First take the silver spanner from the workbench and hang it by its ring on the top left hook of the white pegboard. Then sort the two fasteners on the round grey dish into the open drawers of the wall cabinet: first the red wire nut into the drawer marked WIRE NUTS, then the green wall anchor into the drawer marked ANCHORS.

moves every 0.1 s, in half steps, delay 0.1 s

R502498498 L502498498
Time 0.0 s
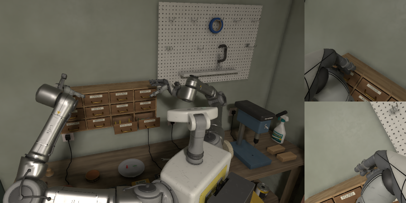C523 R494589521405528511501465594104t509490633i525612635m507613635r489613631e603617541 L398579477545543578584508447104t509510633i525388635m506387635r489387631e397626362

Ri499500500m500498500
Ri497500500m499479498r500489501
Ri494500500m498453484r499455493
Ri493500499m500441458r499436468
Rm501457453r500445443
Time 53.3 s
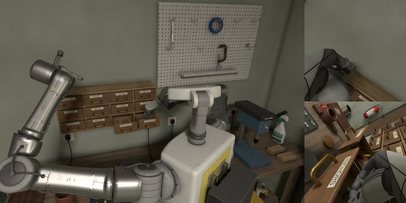C523 R490660560488591540405500470000t518542622i519558624m507548569r489545562e607605543 L398557477545543578584508447104t509510633i525388635m506387635r489387631e397603362

R498536514
R498528510
R501522506
R500518500
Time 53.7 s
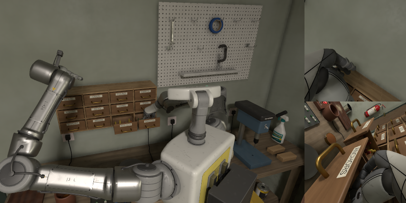C523 R489667564488591540405500470000t518542622i519558624m507548569r489545562e606609544 L398557477545543578584508447104t509510633i525388635m506387635r489387631e397603361

R501510496
hold
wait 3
R500496498
hold
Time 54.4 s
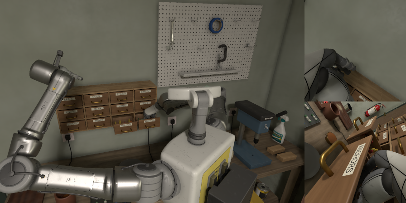C523 R489669564488591540405500470000t518542622i519558624m507548569r489545562e605610544 L398557477545543578584508447104t509510633i525388635m506387635r489387631e397603361

hold
Rt501506497i501497499
hold
hold
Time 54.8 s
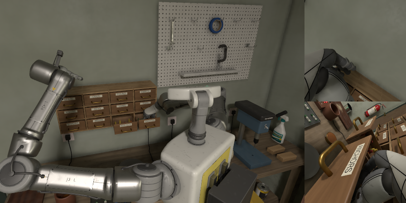C523 R489669564488591540405500470000t518542622i519558624m507548569r489545562e605610544 L398557477545543578584508447104t509510633i525388635m506387635r489387631e397603361

Rt500503499i500498499
Rt500500501i499500500
Rt500499500
Rt500499500i500501500
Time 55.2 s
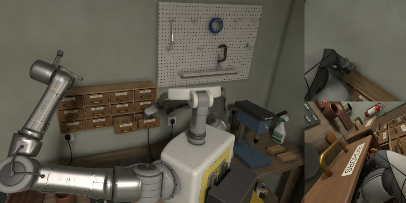C523 R489669564488591540405500470000t518542622i519559624m507548569r489545562e605610544 L398557477545543578584508447104t509510633i525388635m506387635r489387631e397603361

Rt500498499
Rt500498500i500502500
Rt499495500i499506500m500500502r500499502
Rt499494500i499507499m500499506r500499505
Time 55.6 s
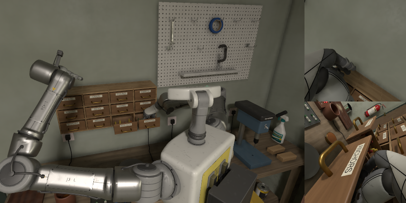C523 R489669564488591540405500470000t518540622i519560624m507548569r489545562e605610544 L398557477545543578584508447104t509510633i525388635m506387635r489387631e397603361

Rt499496500m500500506r500499506
Ri500503500m500500503r500499506
Rm500500502r500499504
Rm500500502
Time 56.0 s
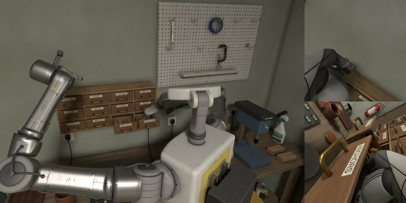C523 R489669564488591540405500470006t517535622i518567623m507548575r489544568e605610544 L398557477545543578584508447104t509510633i525388635m506387635r489387631e397603361

R503488496m500499505r500500502
R503472492
R507452483m500500502
R509434471m500500501
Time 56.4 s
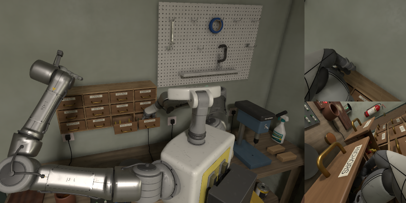C523 R489666563488591540405500470006t517535622i519567624m507547579r489543571e606609544 L398557477545543578584508447104t509510633i525388635m506387635r489387631e397603361

R510422465
R508418463498498500500
R504416462494498497500
R498416465491496494500
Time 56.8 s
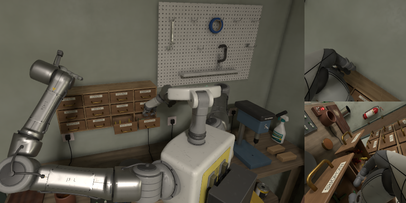C523 R491651557487591540405500470006t517535622i519567624m507547580r489543571e608602542 L398557477545543578584508447104t509510633i525388635m506387635r489387631e397603361

R495426471489496494500e478468500
R496444477490496496500
R499466484494498497500
R501486492
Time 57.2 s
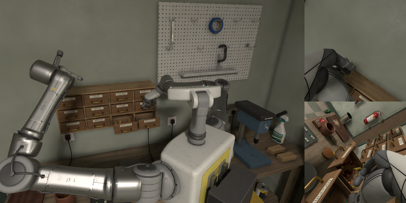C523 R490635550489594533406501467006t517535622i519567624m507547580r489543571e606596541 L398557477545543578584508447104t509510633i525388635m506387635r489387631e397603362

hold
hold
hold
hold
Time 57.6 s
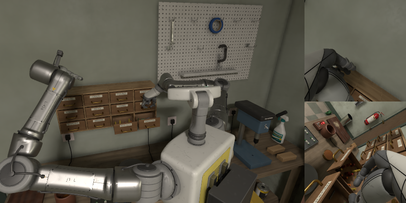C523 R490634549490594532406501467006t517535622i519567624m507547580r489543571e605595541 L398557477545543578584508447104t509510633i525388635m506387635r489387631e397603362

hold
hold
hold
hold
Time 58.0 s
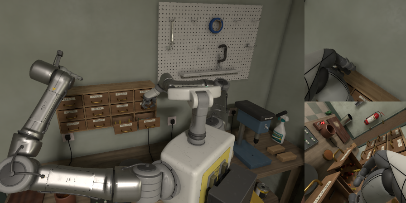C523 R490634549490594532406502467006t517535622i519567624m507547580r489543572e605595541 L398557477545543578584508447104t509510633i525388635m506387635r489387631e397603362

hold
hold
hold
hold
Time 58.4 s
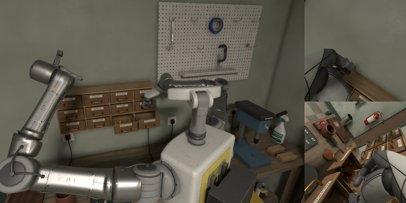C523 R490634549490594532406501467006t517535622i519567624m507547580r489543571e605595541 L398557477545543578584508447104t509510633i525388635m506387635r489387631e397603362

done
